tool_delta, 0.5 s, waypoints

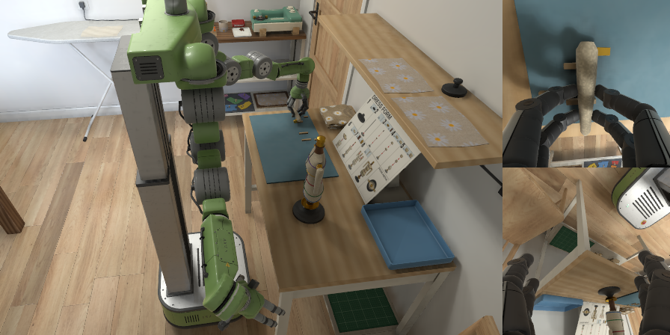R 22 927 483, 30 86 42, -75 -6 66, 126, tips 18 -74 147, 18 74 147, -18 74 147, -18 -74 147. L 241 1007 1562, -9 99 -5, -99 -10 -12, 16, tips 18 16 146, 18 -17 146, -18 -15 146, -18 14 146. Base. Camera 1049, 0 67 75, 100 -1 0

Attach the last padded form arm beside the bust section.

R501499500i500500500m500500500r500500500 L501504465501501499486t500488495i500516493m500516494r500485494 B500499500
